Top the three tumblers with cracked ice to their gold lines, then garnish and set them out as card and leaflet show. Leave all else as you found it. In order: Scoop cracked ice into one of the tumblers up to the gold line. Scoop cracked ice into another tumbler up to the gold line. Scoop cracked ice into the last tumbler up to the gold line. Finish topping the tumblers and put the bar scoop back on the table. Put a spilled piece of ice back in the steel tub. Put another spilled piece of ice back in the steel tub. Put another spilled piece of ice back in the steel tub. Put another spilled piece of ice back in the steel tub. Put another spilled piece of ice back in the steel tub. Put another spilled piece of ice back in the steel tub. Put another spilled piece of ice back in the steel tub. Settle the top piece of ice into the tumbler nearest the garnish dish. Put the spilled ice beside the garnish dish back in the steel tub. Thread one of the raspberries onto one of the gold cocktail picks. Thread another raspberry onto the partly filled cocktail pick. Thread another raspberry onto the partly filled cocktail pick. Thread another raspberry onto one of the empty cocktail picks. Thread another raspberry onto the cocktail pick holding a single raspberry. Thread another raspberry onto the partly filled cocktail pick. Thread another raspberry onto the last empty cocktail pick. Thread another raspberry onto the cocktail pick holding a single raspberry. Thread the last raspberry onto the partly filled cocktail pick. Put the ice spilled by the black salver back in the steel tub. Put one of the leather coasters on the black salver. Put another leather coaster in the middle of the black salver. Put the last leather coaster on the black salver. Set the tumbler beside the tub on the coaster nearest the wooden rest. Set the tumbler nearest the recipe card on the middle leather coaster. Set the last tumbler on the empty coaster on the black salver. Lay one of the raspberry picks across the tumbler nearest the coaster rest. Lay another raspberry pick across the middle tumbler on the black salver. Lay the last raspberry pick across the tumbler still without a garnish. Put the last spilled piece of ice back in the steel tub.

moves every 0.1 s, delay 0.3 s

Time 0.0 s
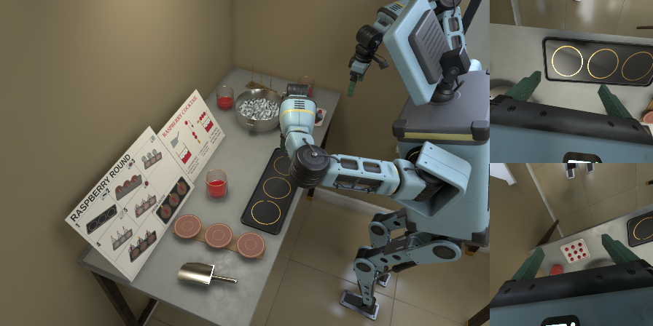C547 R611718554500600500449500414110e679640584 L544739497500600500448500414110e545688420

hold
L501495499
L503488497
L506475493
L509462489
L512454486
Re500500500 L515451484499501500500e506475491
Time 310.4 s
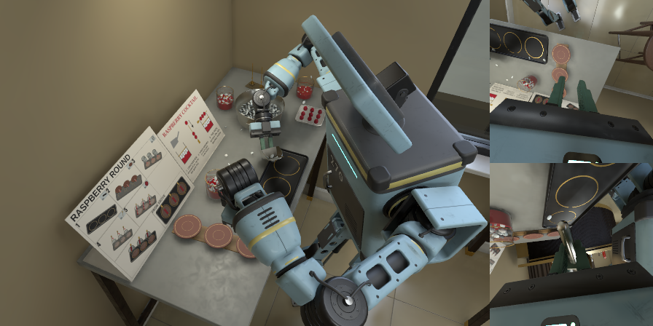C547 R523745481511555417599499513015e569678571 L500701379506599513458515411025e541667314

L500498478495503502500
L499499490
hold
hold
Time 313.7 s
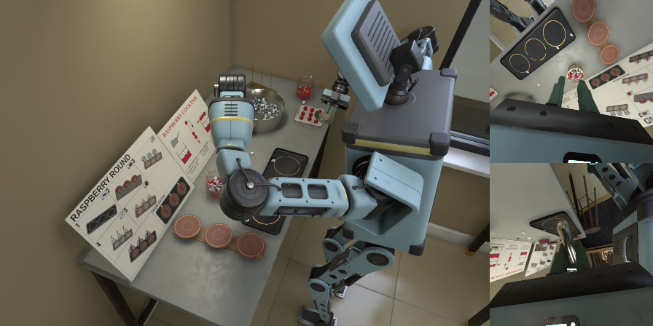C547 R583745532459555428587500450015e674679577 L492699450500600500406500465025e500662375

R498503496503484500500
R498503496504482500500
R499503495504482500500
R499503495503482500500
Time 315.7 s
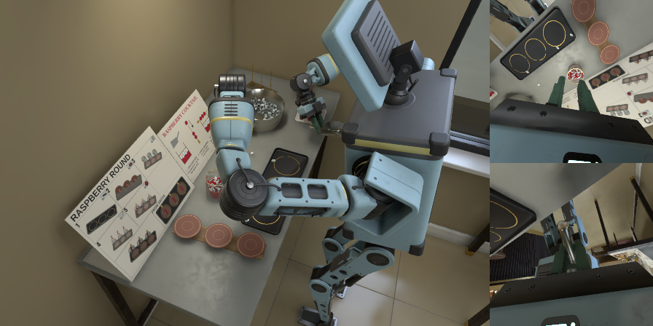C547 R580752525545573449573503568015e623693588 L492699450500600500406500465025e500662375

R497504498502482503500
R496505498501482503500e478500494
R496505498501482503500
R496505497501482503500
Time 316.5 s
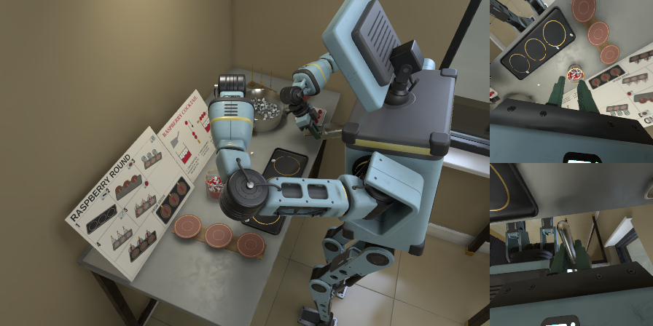C547 R577757523557580482525504597015e603695582 L492699450500600500406500465025e500662375

R497506497500482504500
R496506497499482503500
R497507498499482503500
R499507500499482503500e490499495
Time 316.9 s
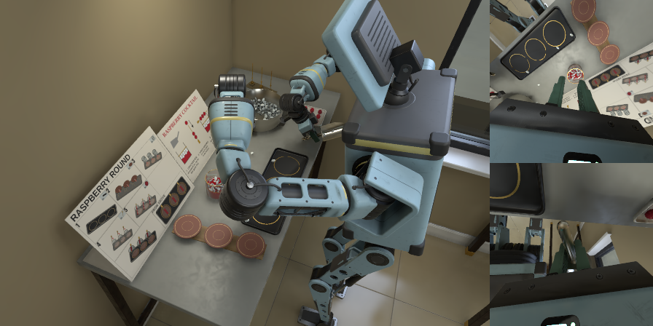C547 R576759522555583498497505600015e596697579 L492699450500600500406500465025e500662375

R500506501499482503500
R500503504499482503500
R501500508498482503500
R501498510498482502500e500486503
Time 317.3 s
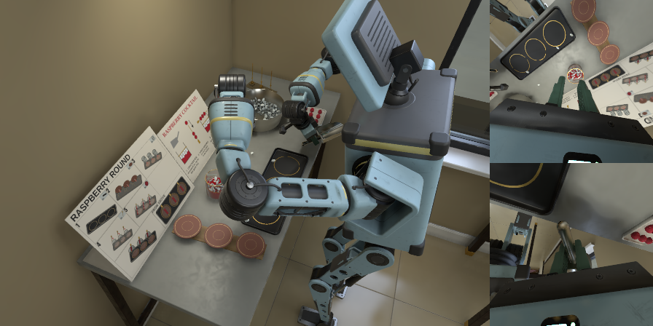C547 R575762521550586511469505595015e591698576 L492699450500600500406500465025e500662375

R501497510498483502500e499481503
R499495509498483502500
R498495510497482502500
R498494510497482502500
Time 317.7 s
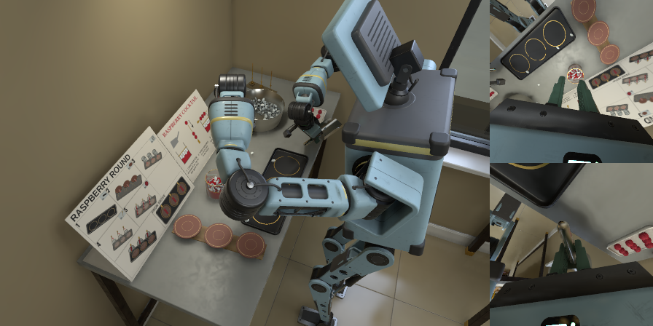C547 R575762525541588522444506582015e590695576 L492698450500600500406500465025e500662375

R498494509498482501500
R497494509498482501500
R496494509497482501500
R496494509497482501500
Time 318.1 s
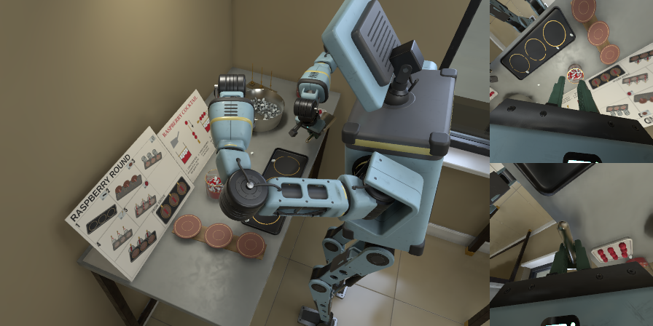C547 R574760529531591528423507563015e592690578 L492699450500600500406500465025e500662375

R496494509497482501500
R496493508496482501500
R496493508496483500500e513489506
R495492509497483500500e512489505
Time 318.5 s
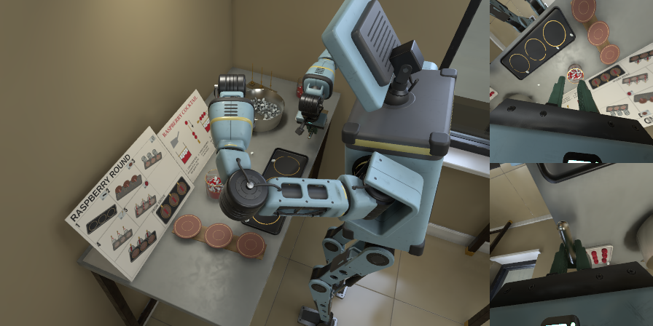C547 R572757533521593532408507539015e596687581 L492699450500600500406500465025e500662375

R494492509497482500500e514491506
R495493508496482500500e516493506
R495492508496482500500
R494492509497482499500
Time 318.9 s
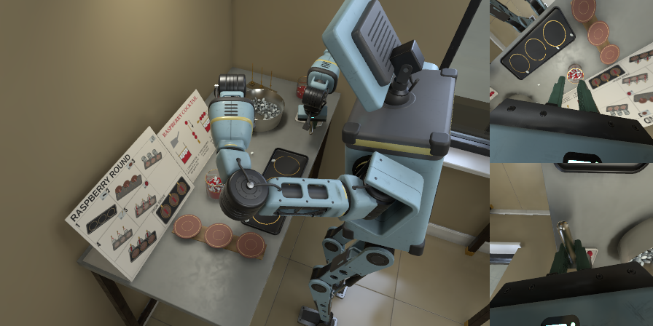C547 R570754537511594531401508512015e602683583 L492699450500600500406500465025e500662375

R493491509497482499500
R493491508497482499500
R493491508497482499500
R493491509497482498500
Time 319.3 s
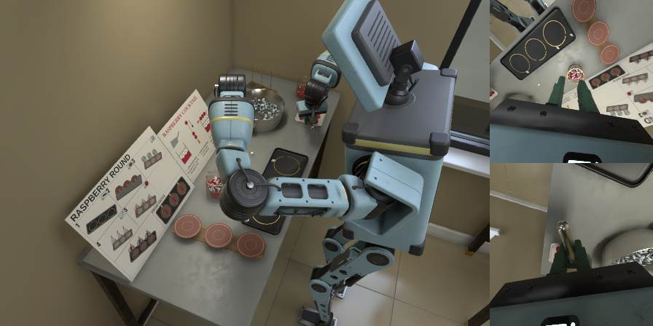C547 R568751541503596528402508483015e609680586 L492699450500600500406500465025e500662375

R493490509497482498500
R492490509497482498500
R491489510497482498500
R491488511497482498500e510492501
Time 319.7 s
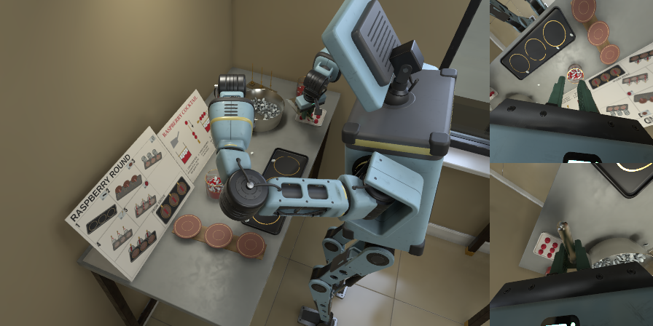C547 R564747545498597523410509456015e616678587 L492699450500600500406500465025e500662375

R491488511497483497500
R489487511497484496500
R486485511496486495500
R481484513493491492500
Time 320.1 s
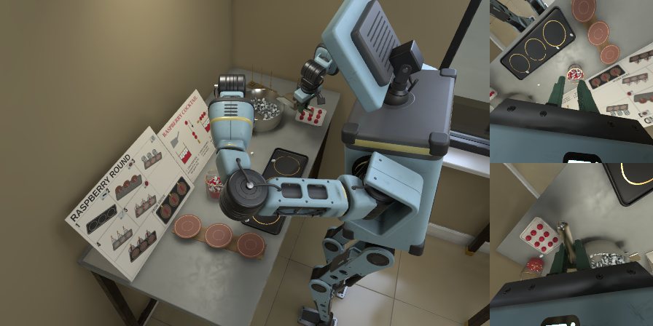C547 R561742549496598518426509433015e621676588 L492699450500600500406500465025e499663375

R477482514490496489500
R474480514489499487500
R473480514489500486500
R474480514489500486500
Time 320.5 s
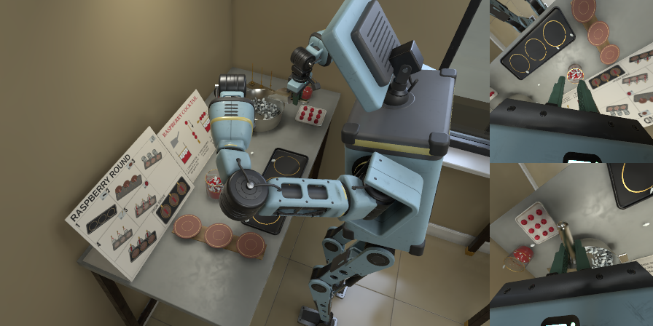C547 R553735555504600509440509421015e619673588 L492698450500600500406500465025e499663375

R475480513490500487500e462492486
R480483510492500490500
R486488507495500493500
R494495504
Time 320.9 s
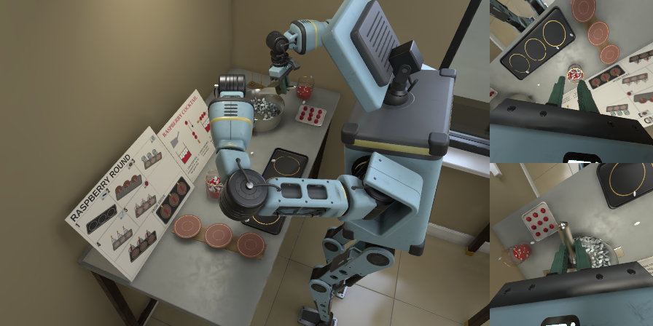C547 R542727561525596491442508419015e605670584 L492699450500600500406500465025e499663375

hold
R500500501500500500500
hold
hold
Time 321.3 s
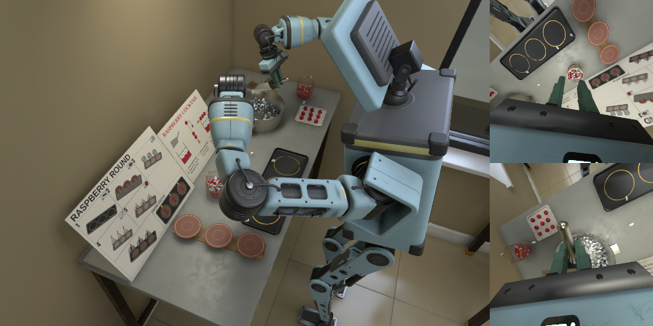C547 R537723564534593485443508418015e595669579 L492699450500600500406500465025e499663375

R500500500
hold
hold
hold
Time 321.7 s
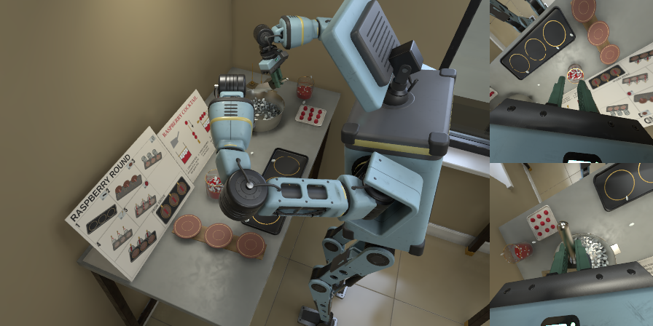C547 R537723564534593485443507418015e595669579 L492699450500600500406500465025e499663375

R503507498499500499500
R507517494498500498500
R511527491497500496500
R513533489496501496500
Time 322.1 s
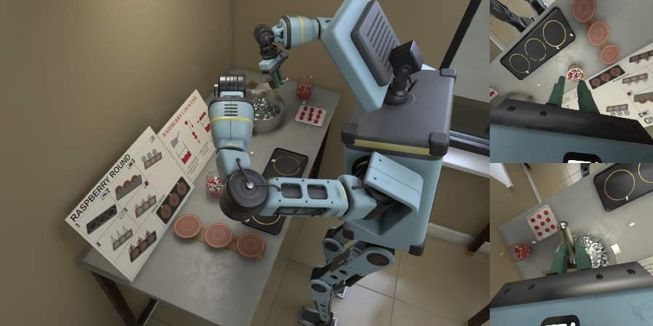C547 R537723564534593485443507418015e595669579 L492699450500600500406500465025e499663375

R510531491496501496500
R506525495496500496500
R501518499496500496500
R497513501497500496500e490505495
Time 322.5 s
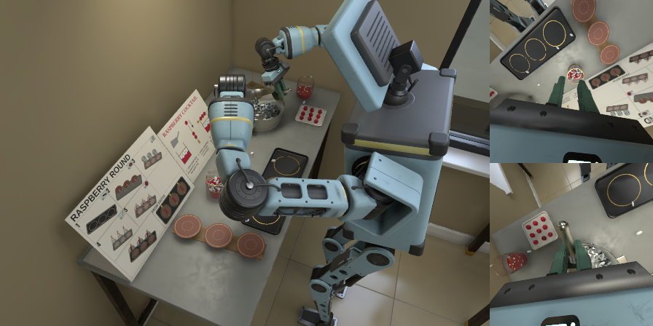C547 R542736560539590480443507418015e596675581 L492699450500600500406500465025e499663375

R495510503498500497500e489504494
R495510503498500497500e490506494
R496510503498500498500
R496509503499500498500
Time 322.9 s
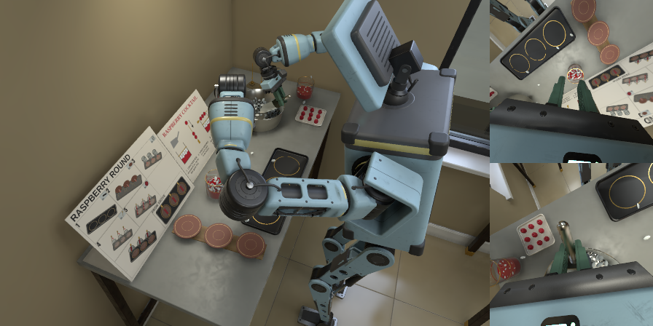C547 R542743559544586475443506418015e593679579 L492699450500600500406500465025e499663375

R495506504
R494506504
R495506504
R495506504
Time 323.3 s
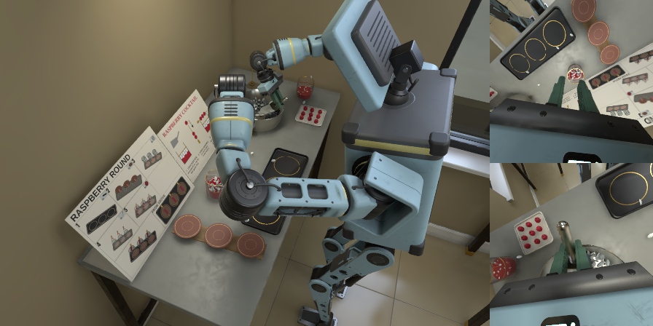C547 R540747561548583473443506418015e589682577 L492699450500600500406500465025e500663375

R495506504
R495506504500500501500
R495506504501500502500
R495506503502500503500
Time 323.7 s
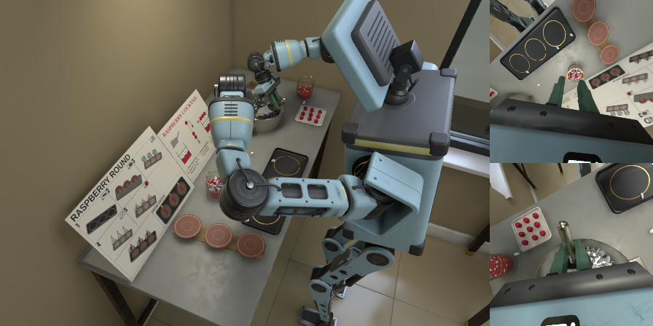C547 R538750563548583473443506418015e586684575 L492699450500600500406500465025e500662375

R494508504504500505500
R493511506506500507500
R493512507506500508500
R494513507506500509500
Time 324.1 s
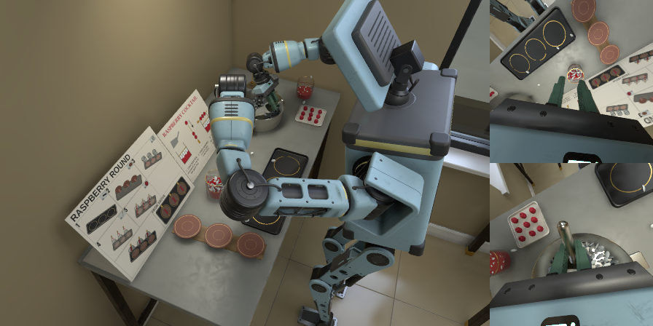C547 R536752564546585474443506418015e585685574 L492698450500600500406500465025e500662375

R494512506506500509500
R494512506506500508500
R494511505506500507500
R495510505506500507500
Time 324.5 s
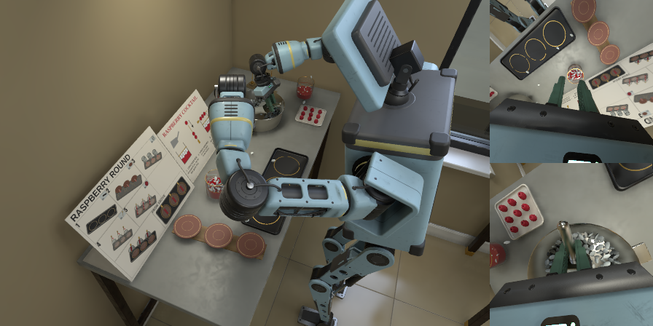C547 R533756566535592483443507418015e588684576 L492699450500600500406500465025e500663375

R496509504504500506500
R496507503503500505500
R496507503503500505500
R496507503504500504500
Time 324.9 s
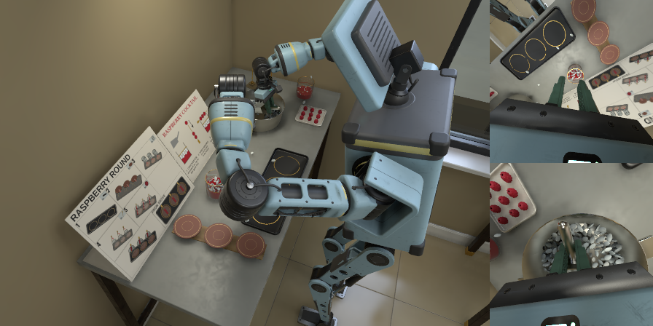C547 R530761568522597493442508419015e591684578 L492699450500600500406500465025e499663375

R496506503503500504500
R497505502503500504500
R499501501503500503500
R500497500502500503500
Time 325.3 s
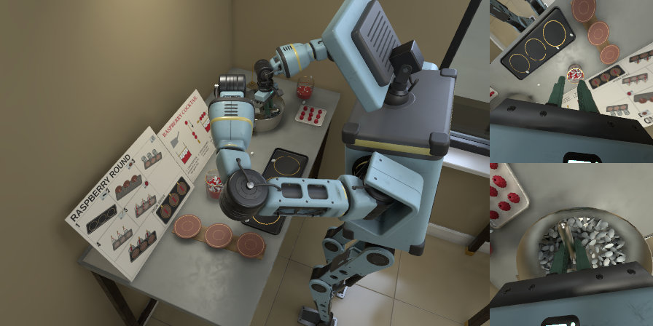C547 R529764570515599499441508419015e593685579 L492698450500600500406500465025e500662375

R501492499503500505500e508491504
R503490498505500506500
R504488498506500507500
R505490497507500509500
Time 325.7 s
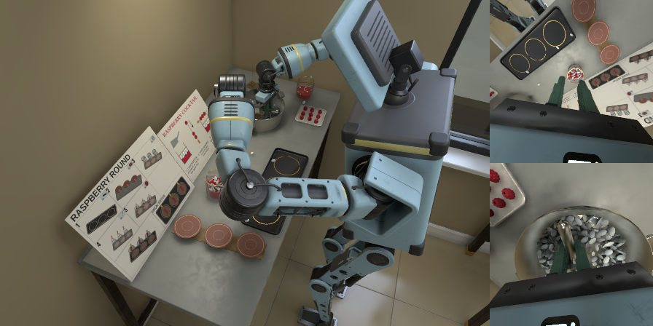C547 R528764570510599502441508420015e594685580 L492699450500600500406500465025e500662375

R505490497509500512500
R505491497511500513500
R506489496511500514500
R507487495511500514500
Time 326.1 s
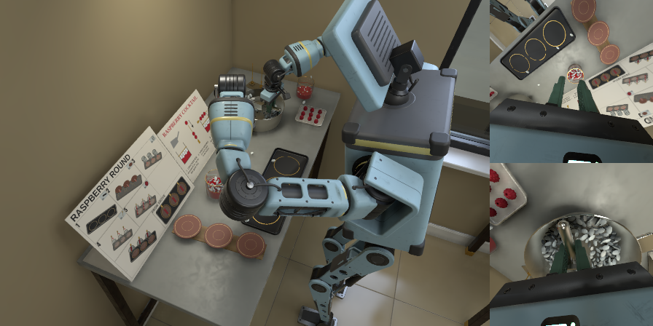C547 R530759569497599512440508420015e600680583 L492699450500600500406500465025e500662375

R509486495511502513500
R510486495510504512500
R510489499506508508500
R510492504503513503500
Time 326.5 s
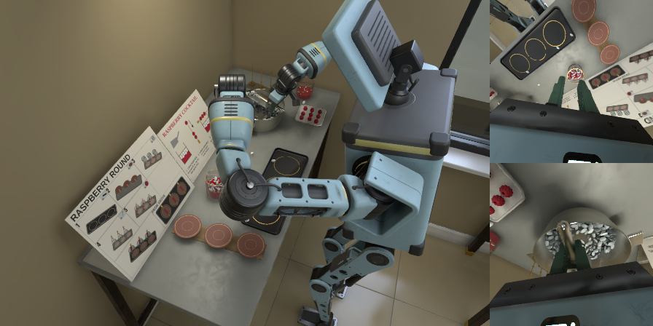C547 R532755567478594527438508422015e609679586 L492699450500600500406500465025e500662375

R510494507502517501500
R510495507501518500500
R510496508500518500500
R510497508500519500500e495497499
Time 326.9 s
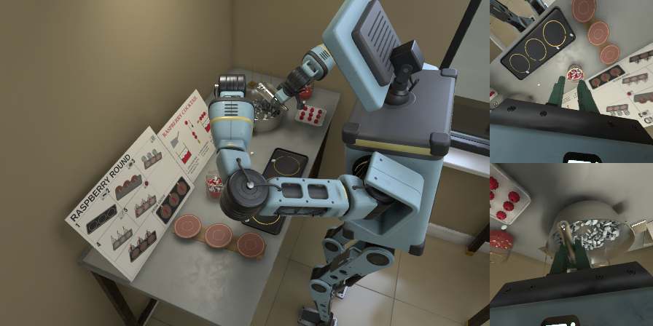C547 R537749567473587540426507433015e613679587 L492699450500600500406500465025e500662375

R510500508500519500500
R509500509500518500500
R508500509500518500500
R509501508500518499500
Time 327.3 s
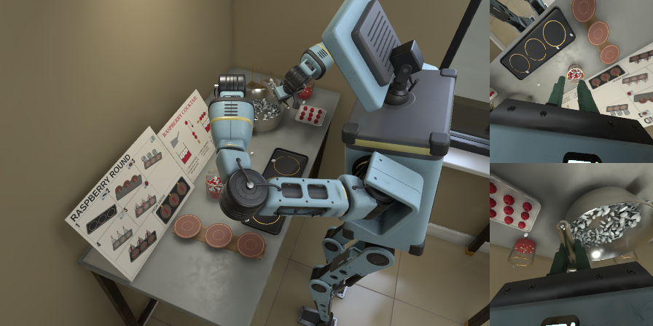C547 R542748571485587546410507458015e611678586 L492699450500600500406500465025e500662375

R507501507501514499500
R504500505501509500500
R502500502
R501500500500502500500
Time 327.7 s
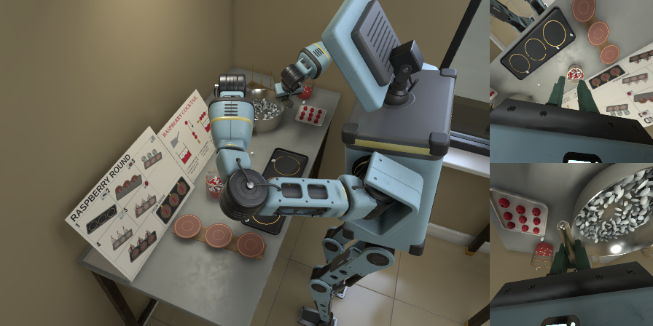C547 R546748575499588548402508484015e610679586 L492698450500600500406500465025e500662375

hold
hold
hold
hold
